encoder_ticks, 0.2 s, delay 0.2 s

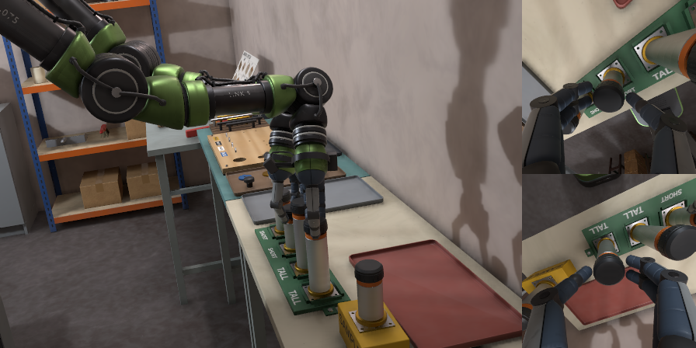R joints -16 36 49 -33 -102 -66, 638 -114 1000, 0 6 -100, 18 98 6, 48, tips 0 -33 146, 12 32 147, -12 31 147. L joints -11 33 46 29 -93 64, 615 79 949, 8 11 -99, -58 -81 -14, 48, tips 0 33 146, 12 -31 146, -12 -32 146. Torso joints 833. Base. Camera 501 -1073 1439, 5 94 -33, 99 -9 -10
1866,2459,2608,1674,889,1300,48,0,-33,146,12,32,147,-12,31,147,1920,2425,2575,2377,986,2775,48,0,33,146,12,-31,146,-12,-32,146,833,0,0,2048

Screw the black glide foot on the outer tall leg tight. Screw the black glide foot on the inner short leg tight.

1869,2315,2843,1699,1234,648,48,0,-32,145,12,32,147,-12,32,147,1915,2319,2746,2354,1301,3440,48,0,33,146,12,-31,146,-12,-31,146,833,0,0,2048
